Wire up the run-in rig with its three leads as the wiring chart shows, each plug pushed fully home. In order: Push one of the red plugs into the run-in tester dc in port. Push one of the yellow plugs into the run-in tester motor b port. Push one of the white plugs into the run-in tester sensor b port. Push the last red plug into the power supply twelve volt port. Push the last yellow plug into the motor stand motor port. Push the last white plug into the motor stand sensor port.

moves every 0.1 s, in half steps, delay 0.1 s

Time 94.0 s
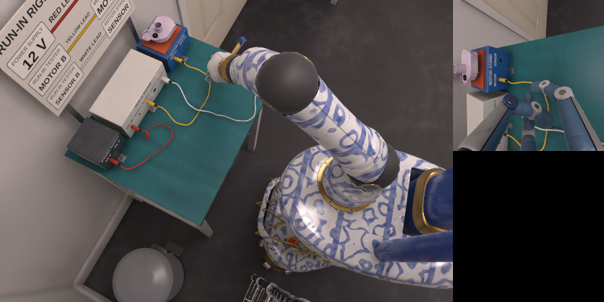C571 R486729396469577556536564432021t500528602i512507646m488507647e523616317

R550500473501540498500
R550500473501540498500
R550500473501540498500t500500499
R552502474501540498500t500500498
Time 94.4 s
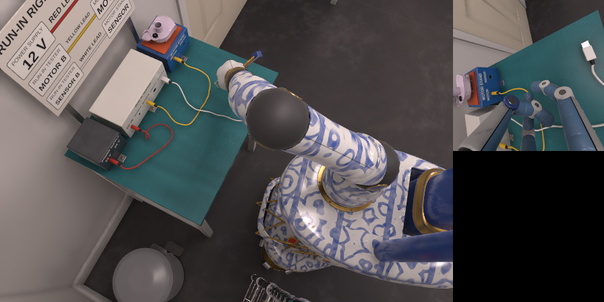C571 R498729390486578562516563424021t500528603i512507646m488507647e519618303

R551506476501540498500
R549514475501540498500
R547526475500538500500t500500501
R547536477500538500500
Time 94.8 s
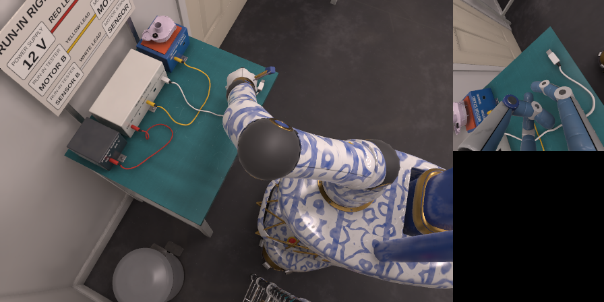C571 R509731385505578563493563423021t500528601i512507646m488507647e515623292

R541540481499534498500
R534540483499526498500t500500501
R527530487500518500500
R517520493500512500500
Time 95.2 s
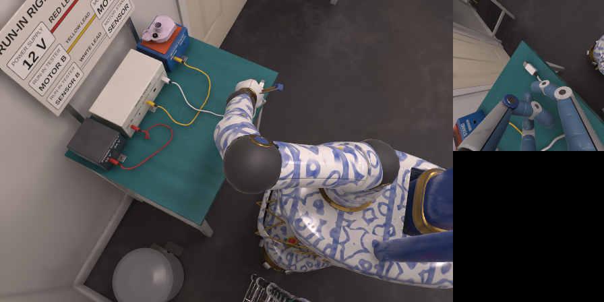C571 R518740381519578560477563426021t500528602i512507646m488507647e509631288

R507510496t500500499
R502502499498502499500t500500498
hold
hold
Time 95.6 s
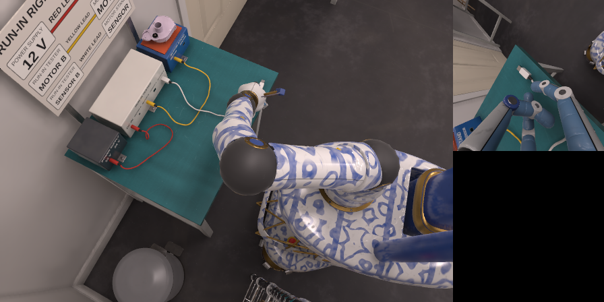C571 R520741380521578559474563427021t500528601i512507646m488507647e508633288

R501504504t500500501
R502508509
R506512514500502500500t500500502
R509518519
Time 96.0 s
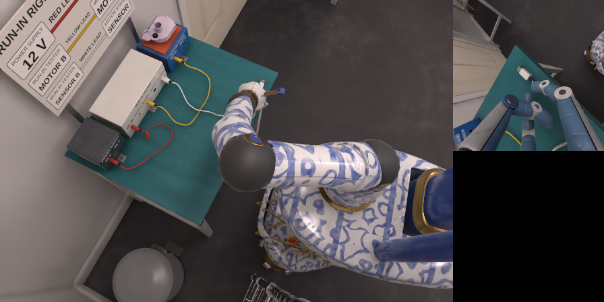C571 R520743381521578559474563427021t500528602i512507646m488507647e507634289

R508522521
R508522521
R506520516502500501500t500500498
R505518510
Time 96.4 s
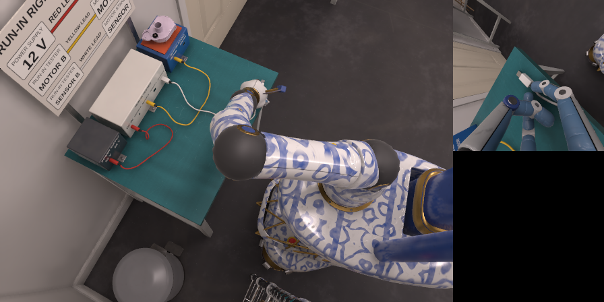C571 R522747386522578559473563427021t500528603i512507646m488507647e505637295

R503514505500500500500
R501510502
R500508500
Rt500500501i500502501m500502501
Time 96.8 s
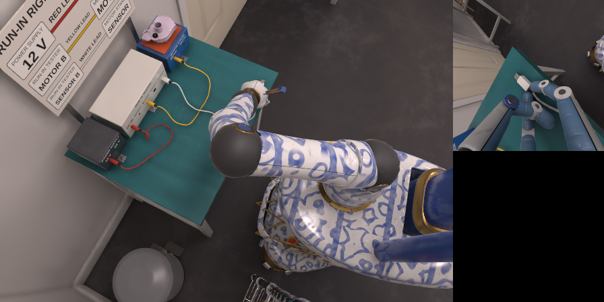C571 R522750386522578559473563427020t500528601i512505646m488505646e503640297

Rt500500502i500504502m500504502
R501504502i500507503m499507503
Ri500509503m499510503
Ri501512503m499512503
Rt500500499i491502499m509503499
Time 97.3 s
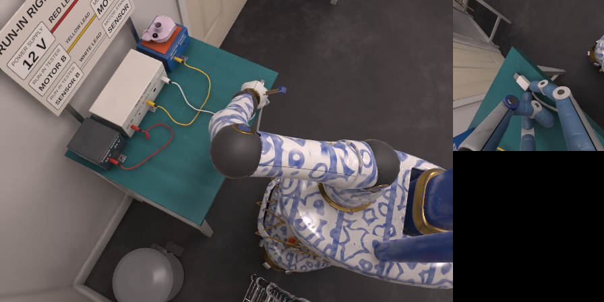C571 R522750386522578559473563427020t500528603i511505646m488505647e503640297

Rt500499498i482494489m518494490
Rm517494490
Rt500500499i486496491m513497492
Ri487500494m512500494
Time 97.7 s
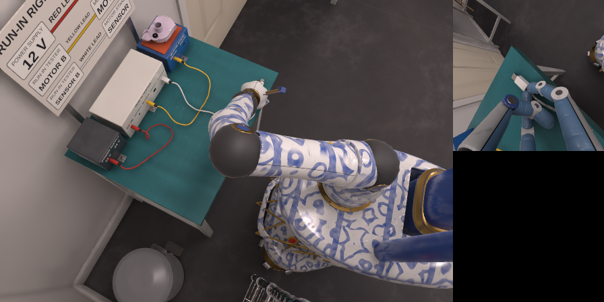C571 R522750386522578559473563427013t500528601i508501644m492502645e503640297

Ri488501495
Rt500500501
hold
hold
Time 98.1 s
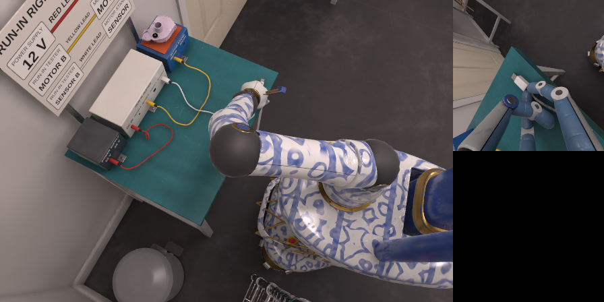C571 R522750387522578559473563427014t500528601i508502644m492502645e503640297

hold
hold
hold
R500494500
R500488500
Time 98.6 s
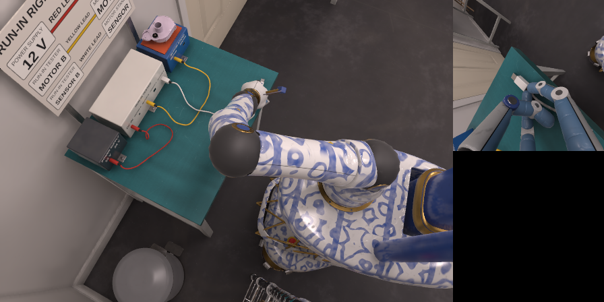C571 R522750387522578559473563427014t500528602i508502645m492502645e503640297

R498474501500496500500
R494460505500492500500
R489448509500484500500
R483440516500476500500
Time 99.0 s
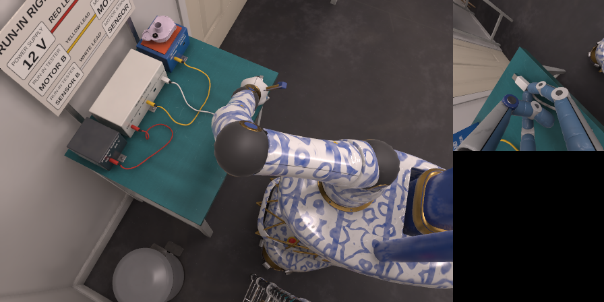C571 R521744387519578560476563426014t500528602i507503645m491503645e505636296

R473444519498470499500
R470454522499466498500
R467472526501462498500
R464486529500462500500
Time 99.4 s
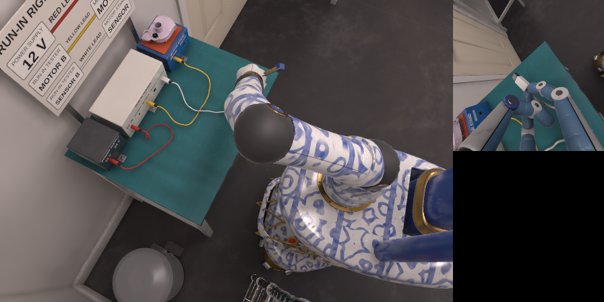C571 R515733391506578562495562422014t500528602i507503645m491503645e513624299

R462494530498462501500
R462496530498462501500
R462498528498462499500e530480566
R462500528498462499500
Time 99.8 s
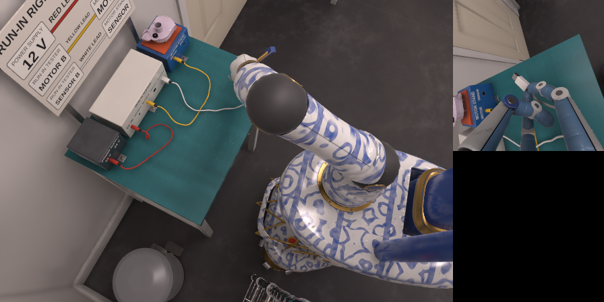C571 R506732398488579560517561423014t500528602i507503645m491503645e519619309

R461500532498460501500
R463502531498460501500
R463500531498462501500
R462500530498462501500
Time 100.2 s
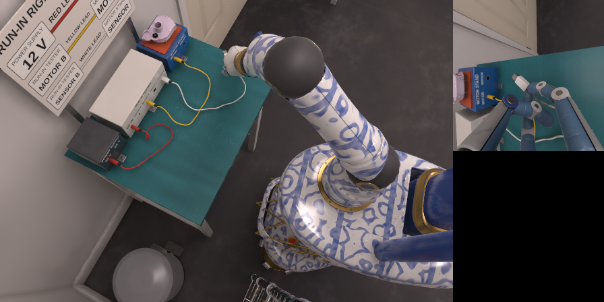C571 R497732404472580554539560430014t500528602i507503645m491503645e526616324

R462500530498462501500
R462502530498462501500
R462508530498464499500
R462514530498464499500
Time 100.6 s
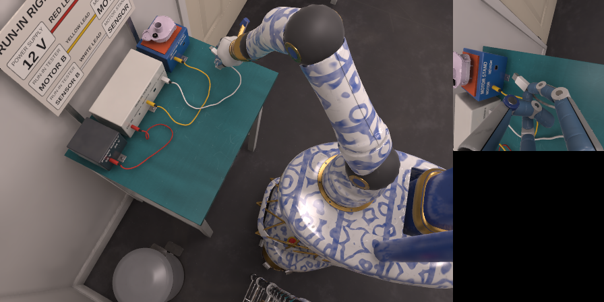C571 R488732410459580544557560443014t500528602i507503645m491503645e535616339

R462522530496468501500
R461526532497472503500
R465524531499476504500e517546555
R468524524499480502500e471536518
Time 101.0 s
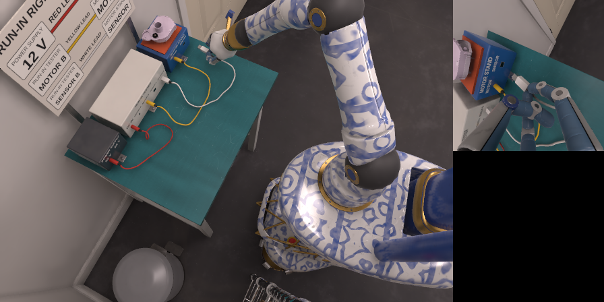C571 R480737416451581532568559457014t500528602i507503645m491503645e548623358

R475520513498486499500
R486514512500492500500
R494506506
hold
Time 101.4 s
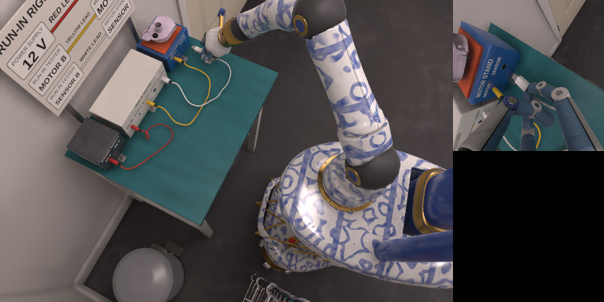C571 R475741419448581527572558463014t500528602i507503645m491503645e542629360

hold
hold
R495500503499500502500
R490500505499498504500
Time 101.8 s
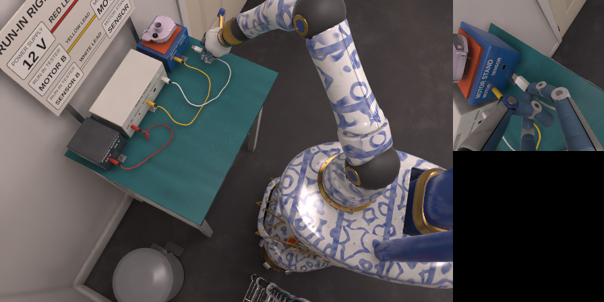C571 R475741419448581527572559463014t500528602i507503645m491503645e542630361

R483498507499498504500
R478498510496500505500
R476500509
R481500509499500502500
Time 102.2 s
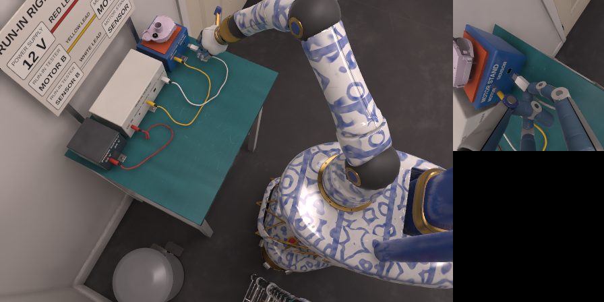C571 R471741421445580525570560462014t500528602i507503645m491503645e540632361

R486498506
R488498505
R493500504
R495500503
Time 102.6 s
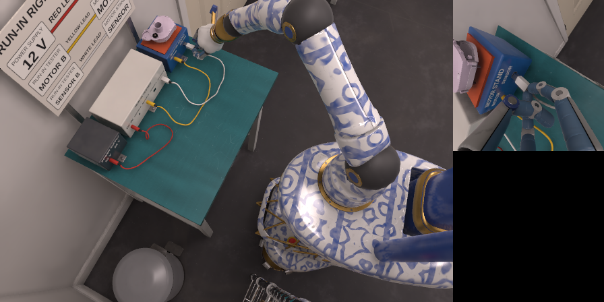C571 R468741422445580525570561462014t500528602i507503645m491503645e537633361

R498498501
hold
hold
hold
R496498501
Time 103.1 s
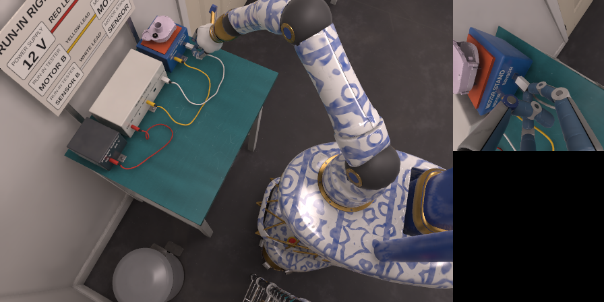C571 R468741423445579525570561462015t500528602i507504645m491504645e537634361

R493498504
R488496505
R486496506
R483496509
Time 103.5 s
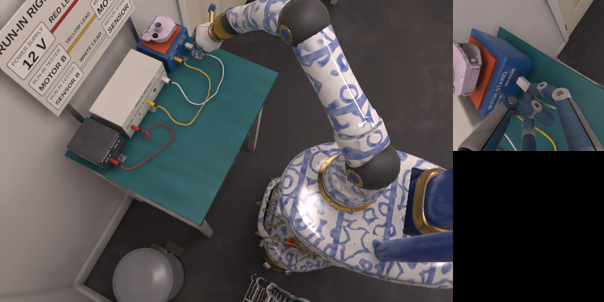C571 R466740423445580525570561462016t500528602i507506645m491506646e536634360

R481494509
R479496508
R477498508501500502500i488493493m512492493
R481500509i488491492
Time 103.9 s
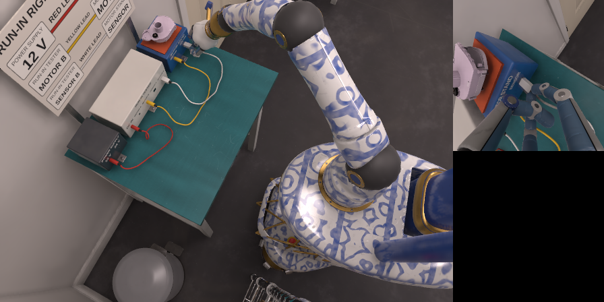C571 R464739425445580525570560462020t500528602i508510646m491511646e533635359

R483498507t500500501i488492493m513491493
hold
hold
R489502503t500500498
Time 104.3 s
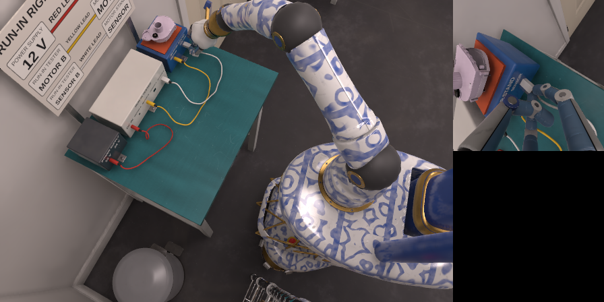C571 R464739425445580525570560462023t500528603i508512646m491513647e532636359

R493504502
R499506498
R503508497
R506508495
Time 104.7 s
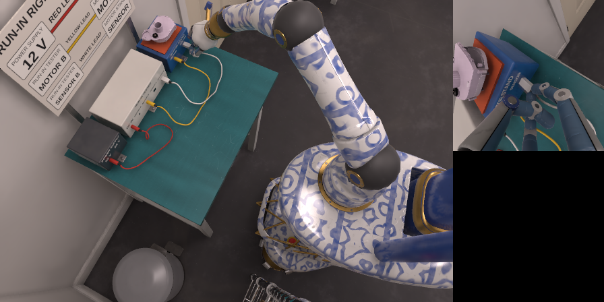C571 R464740424445579525570561462019t500528601i508509646m492509646e533636359

R505506497t500500501i487496494m512495494
R502504499i488498494m512497494
R502502499i488500494m512499494
Rt500500501
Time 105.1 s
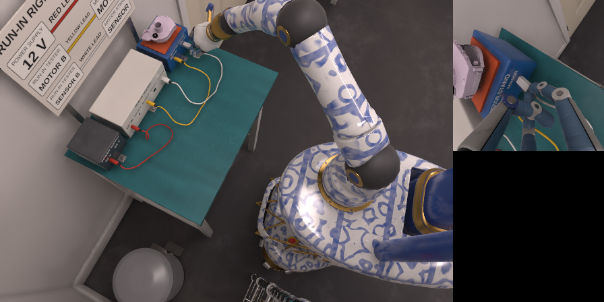C571 R465740424444579526570561463015t500528601i508505646m492505646e535635360

hold
Rt500500499i506503500m496502500
Rt500500498i508505499m493504500
Rm492505499
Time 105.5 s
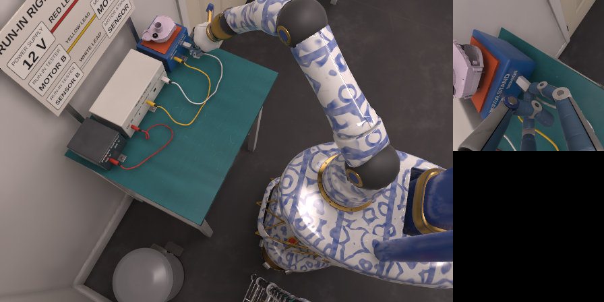C571 R465740424444579526570561462017t500528602i509505645m491505645e535635361

Ri507504500m493505500
Ri500500502m499500501
Rt500500501i497498502m502498502
Rt500500502
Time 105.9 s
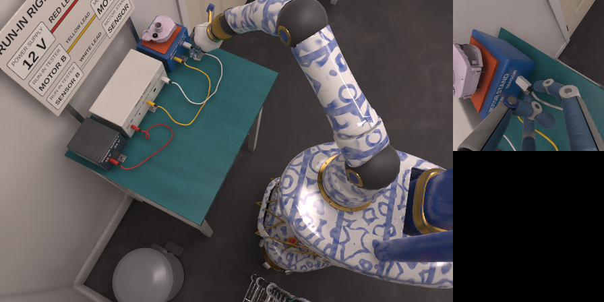C571 R465741424444579525570561462027t500528600i516509646m485509646e535635361

Rm503498500
Rm502499500
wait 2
R502486499
R507472496
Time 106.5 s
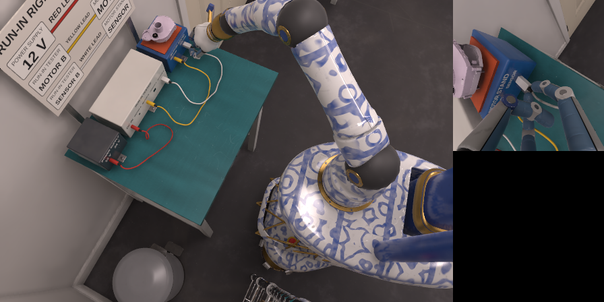C571 R465741424444579525570561462022t500528602i512507646m488507647e535635361

R522456488
R537444482t500500499
R551438476
R559442472t500500501
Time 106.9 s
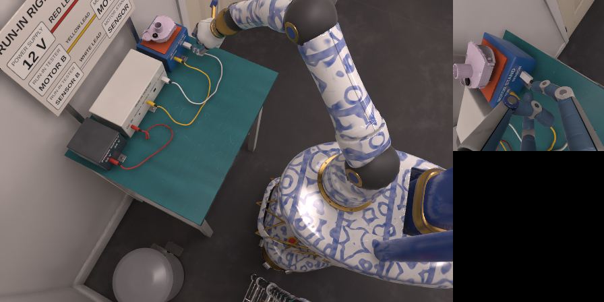C571 R470732422444579526569561462022t500528602i512507646m488507647e539627357

R549454475t500500501
R534466483
R517482491
hold
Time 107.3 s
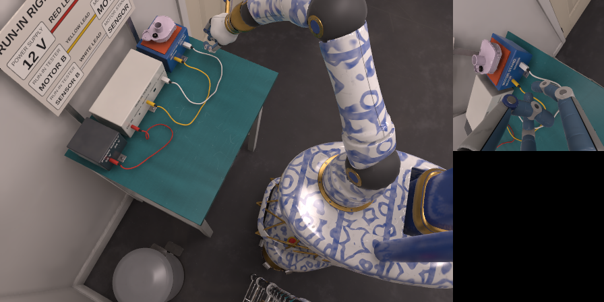C571 R480722417444579526569562463022t500528602i512507646m488507647e546617350

Rt500500499
Rt500500498
R502500499t500489521i498499500m501499500
R509494497t500458543i503502500m496502500
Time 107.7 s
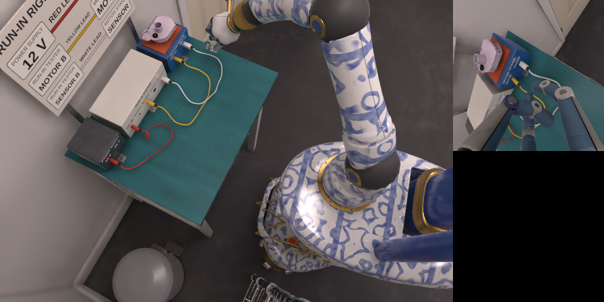C571 R481721416444579526569561462022t500528601i512507646m488507647e547616350

R517484493t500455540i508505500m491505500
R527472487t500460523i513507500m487508500
R539466483t500473506i516509500m484509500
R546460479t500474503i517509501m484510500
